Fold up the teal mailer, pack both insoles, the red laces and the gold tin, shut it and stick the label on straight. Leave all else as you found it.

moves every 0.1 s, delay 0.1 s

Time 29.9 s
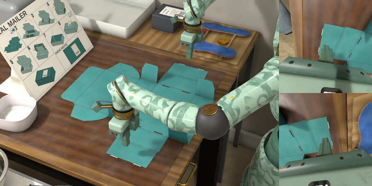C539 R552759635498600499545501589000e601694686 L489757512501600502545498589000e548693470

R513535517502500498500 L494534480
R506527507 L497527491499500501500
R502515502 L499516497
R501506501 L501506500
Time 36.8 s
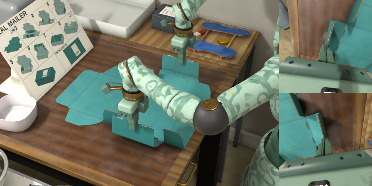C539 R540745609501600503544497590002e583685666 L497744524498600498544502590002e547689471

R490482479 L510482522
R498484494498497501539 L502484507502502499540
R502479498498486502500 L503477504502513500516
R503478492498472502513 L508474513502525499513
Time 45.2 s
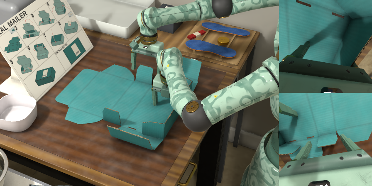C539 R508760611494599488410500543090e578705642 L528769573502600506592500460100e543715499

R510493496
R512490494500499499497
R515489493500497499500
R518490491499494499496
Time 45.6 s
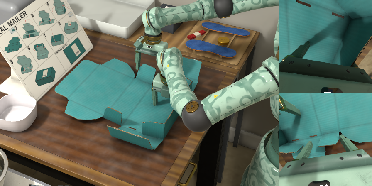C539 R511758610493599489410498543090e580706647 L528769573502600506592500460099e543715499

R521490490499493499500
R523493490499492498494
R524496490500492498500
R524500489500493498493
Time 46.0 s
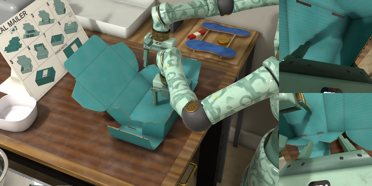C539 R520752607492599488406497534083e583708654 L528769573502600506592500460099e543715499

R524503489500494498500
R522507489499495498491
R519510490
R513511492499499498489
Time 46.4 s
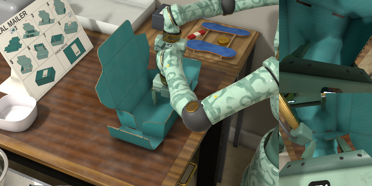C539 R529752603493599488404496527069e585710657 L528769573502600506592500460100e543715499

R506511496
R502511497500502498491
R501510497500504498500
R500509497500505498500
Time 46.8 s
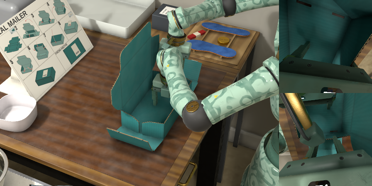C539 R532754601493599488404497528048e586711657 L528769573502600506592500460099e544715499

hold
hold
hold
R500507499 L501496499499500496509
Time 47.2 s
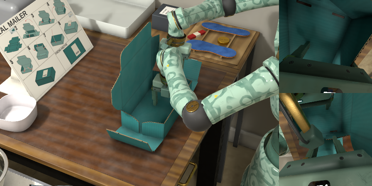C539 R532754601493599488405497532047e586711657 L528769573502600506592500460099e543715499

R500506499 L502481499
L500461500
L500447499500500498497
L496445494500496499500e489467495
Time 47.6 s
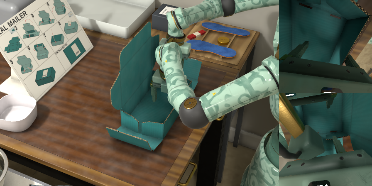C539 R532754601494599488405498532047e586711657 L528761573505600505592498460108e541710499

L491450487499491499489
L482463473499483499500
L475476460499475499490
R501506499 L471484453499471499500
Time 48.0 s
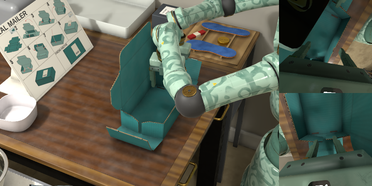C539 R532754601494599488405498532047e586711657 L524740565505600506597497477084e539695489

L471486452499470499490
L470488453499470499500
L470491452498471500494
L469497453498471500500
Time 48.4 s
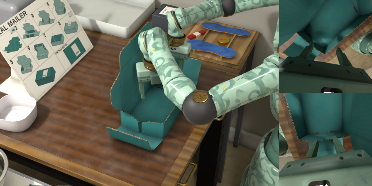C539 R532754601494599488405498532048e586711657 L513735547504600507599495515074e542690478

L468502453498471499493
L467506453498470499500
L467506454497471499494
L468507454497471500500
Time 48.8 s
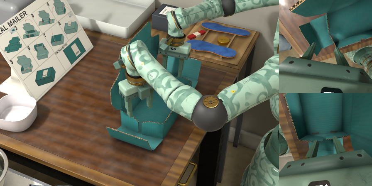C539 R532754600494599488405498532048e586711657 L500735527503600506583494555061e547687470

L468507454497471500495
L470513457498473500500
L474521464499477500500
L485537478500486500500
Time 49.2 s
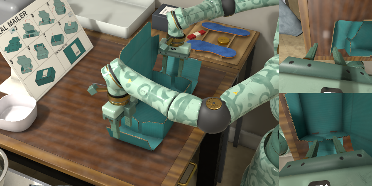C539 R532754600494599488405498532048e586711657 L487739508503600504554495584050e548687469

L496547494502495499500
L505534511505500498500
L510513523507501497500
L513502528508500497500
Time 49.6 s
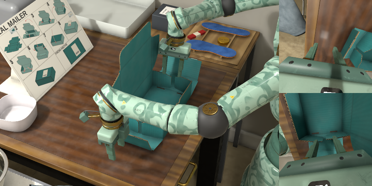C539 R532754600494599488405498532048e586711657 L484754504505600508542490590050e548693471

L514500529509500496500
L515492531512500494500
L516485534516500492500
L517486535518500491500
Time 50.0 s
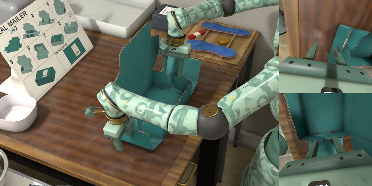C539 R531754600493599488405498532048e586711657 L489753516511597522542476588050e548694471

L517492535519500491500
L517499534516500492500
L515503531511500495500
L514505527
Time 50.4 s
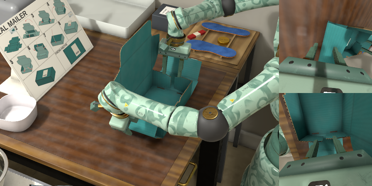C539 R531754600493599488405498532047e586711657 L496749530521587545537450578050e548697471

R501506500500500499500 L511506522
L507505513499500500500
hold
hold
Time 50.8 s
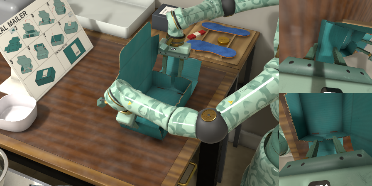C539 R531754600494599487405498532047e586711657 L501751540523585548536447576050e548699472

hold
L502502505496500502497
L505504510492500504500
L506505512488501506500
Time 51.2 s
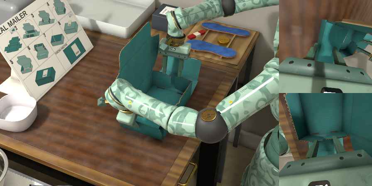C539 R531754600494599488405498532047e586711657 L501751540522586546537449578047e548699472

L505506509485501507497
L503508506483500508500
L502511504483500509493
L499513502486499512500
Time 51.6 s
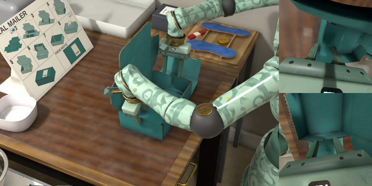C539 R531754600494599487405498532047e586711657 L503754544513595528541469586044e545697476

L497514501489499516493
L495512499493499518500
R501506500 L494510499497499519495
L493510499501499519500
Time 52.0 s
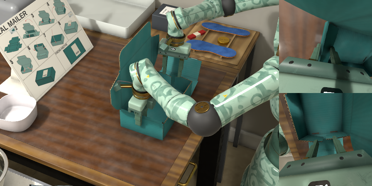C539 R532754600494599487405498532047e586711657 L502758545492599512543493590031e545698477

L493510499505500519497
L493511499507500518500
L494512500508500516490
L494509498506500512500
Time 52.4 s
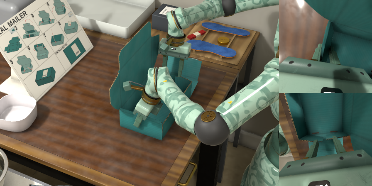C539 R532754600494599487405498532048e586711657 L500761545466593517543500590025e550701471

L496510497503500507491
L497512496
L497515497
L498516497499499501500
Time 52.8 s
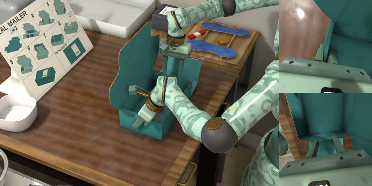C539 R532754600494599487405498532048e586711657 L498763544456587523544499590013e553703467

L498515497
L499514497
L499515497499499500494
L499516498
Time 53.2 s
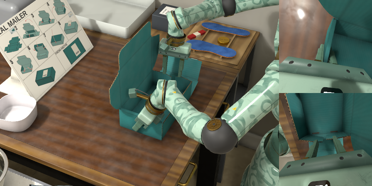C539 R532754600494599487405498532048e586711657 L498765544455587522544499590012e553704468

L500516499
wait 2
L499517498
L499517498500500501505
hold
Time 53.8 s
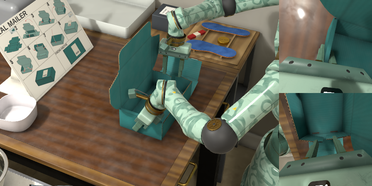C539 R532754600494599487405498532048e586711657 L498765544456587522543499590009e553704468

hold
L499514499500499502497
hold
hold
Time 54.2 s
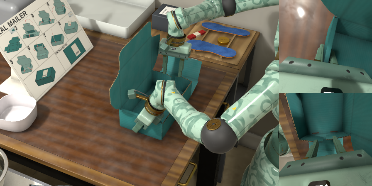C539 R532754600494599487405498532048e586711657 L498766544457588522544499590013e553704468

L498513498
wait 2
L498515498
L498516498500499503495
hold
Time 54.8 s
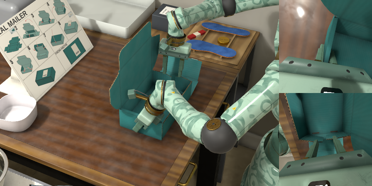C539 R532754600494599487405498532048e586711657 L498766544457588522544499590012e553704468

hold
hold
L498516498500499503510
hold
hold
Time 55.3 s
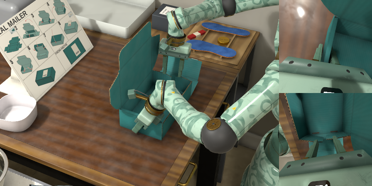C539 R532754600494599487405498532048e586711657 L498766544457588521544500590021e553704468

hold
hold
L498516499501499503490
hold
hold
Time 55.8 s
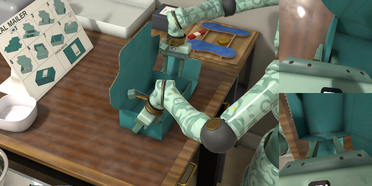C539 R532754600494599487405498532048e586711657 L498767544457588521544500590012e553704468

L498515498501499503500
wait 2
L498512498501499503503
L498508498
hold
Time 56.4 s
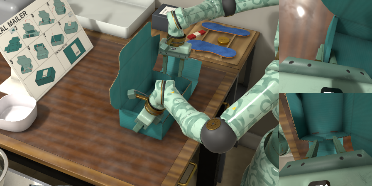C539 R532754600494599487405498532048e586711657 L498766544458588521544499590013e553704468

L498508499501499503492
L498510499
L498511499
L498514499
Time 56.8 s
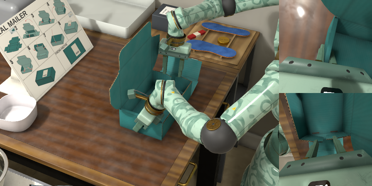C539 R532754600494599487405498532048e586711657 L498766544457588522544499590010e553704468

L498517499501499503497
L498518499501499503497
L498518499501499503510
hold
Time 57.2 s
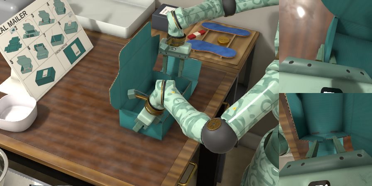C539 R532754600494599487405498532048e586711657 L498766544457588521544499590010e553704468

hold
hold
hold
L498516499501500503492
hold
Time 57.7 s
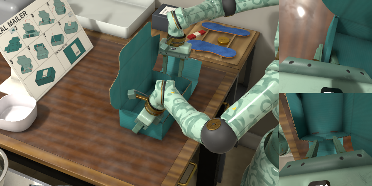C539 R532754600494599487405498532048e586711657 L498767544457588521544499590019e553705468

hold
hold
hold
R502485500500501499500 L498511499501499503497
R505465500500505499510 L498507499
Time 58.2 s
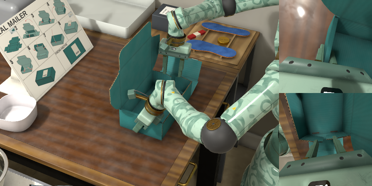C539 R532754600494599487405498532047e586711657 L498767544457588521544500590010e553705468

R508461505499516498500 L498506499
R512473510499527496516
R514482513498534495500 L498506499501499503497
R514484514498536495508
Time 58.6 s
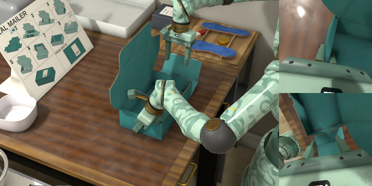C539 R536740603494599488418502557066e585701663 L498766544458588521544500590010e553705468

R514486515497536495500e509483520
R514488517498536495496e510484520
R513493523499535495500e512486522
R512500531500535494492
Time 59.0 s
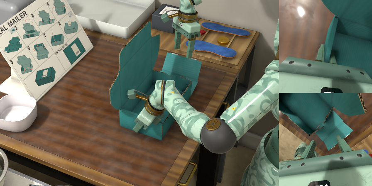C539 R542735610493599488457508590070e588694672 L498766544458588521543499590010e553704468

R511505537501535494500
R510507540501535494493
R510508541502535495500
R509510540502534495496
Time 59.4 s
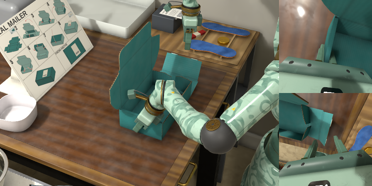C539 R547737626496600492507508599054e595689682 L498766544458588521543499590010e553705468

R507520533502529496500
R505532523501522498500
R502544511500512499500e510528502
R499547501
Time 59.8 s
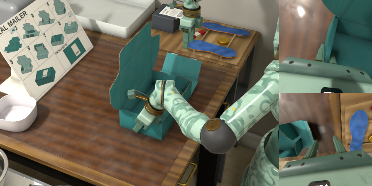C539 R549747638498600495544505590051e603689689 L498766544458588521543499590010e553705468

R494531488499500501500
R489509478498499502500
R485494473496499503500
R485491473494499503500
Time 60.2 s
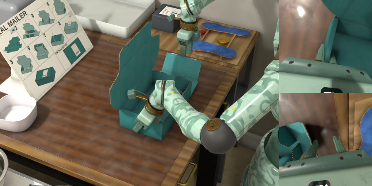C539 R547757632497600493545508589050e602698686 L498766544458588521543499590010e553705468

R489494479492500504500
R492497484490500506500
R491495482487500507500
R487491476484500508500
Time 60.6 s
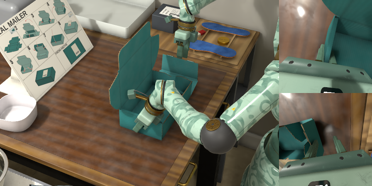C539 R542754624490598481544522587050e600700683 L498766544457588521543500590010e553705468

R484491470482500510500
R482494467482500510500
R482498467485500508500
R483502469489500506500 L498506500501500503500
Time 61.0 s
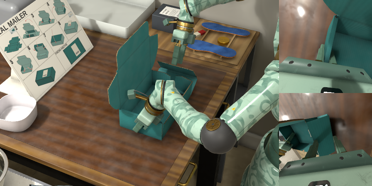C539 R536751611479588458540547579050e602707682 L498766544457588521543499590010e553705468

R486506473
R489507479499500500500
R493506487501500499500
hold
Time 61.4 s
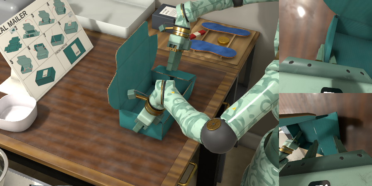C539 R531751603476585453539553576051e598711676 L498766544457588521544500590010e553705468

hold
hold
R500505500505500497500
R502502505513500493500
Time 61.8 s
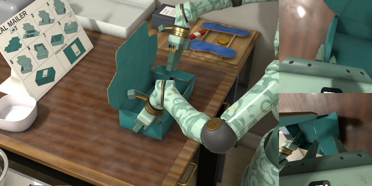C539 R531751602477586455539551577051e597710675 L498766544457588521544500590009e553705468

R503500506516500492500
R504500508516499492503
R504502509511500494500
R504504508505500497517
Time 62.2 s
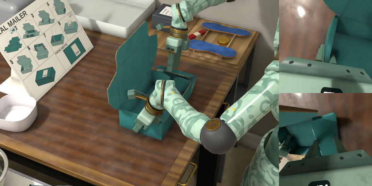C539 R532751605488596475543528586054e590702671 L498766544457588521544500590009e553705468

R504506508497500502500
R502506506491500505512
R500506502486500507500
R498505497484500508497
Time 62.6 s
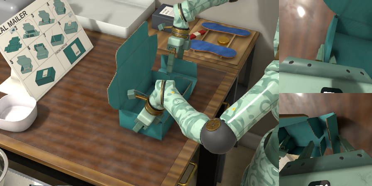C539 R534753608484594469542535584080e593704674 L498766544457588521544500590009e553705468

R496502493485500508500
R494499489487500507483
R493496486491500505500
R492495485495500502489
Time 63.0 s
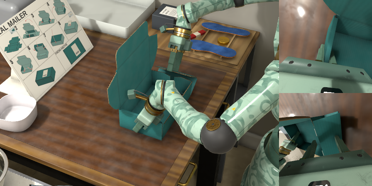C539 R532754605475584451538555575061e600712678 L498766544457588521544500590009e553705468

R492497484500500500500
R492503484503500498500
R493508485505500497500
R494512487506500496500
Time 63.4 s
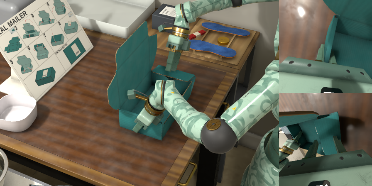C539 R530751601476586454539552576050e597710675 L498766543457588521544500590009e553704468

R495513489
hold
R497512491497499501500
hold
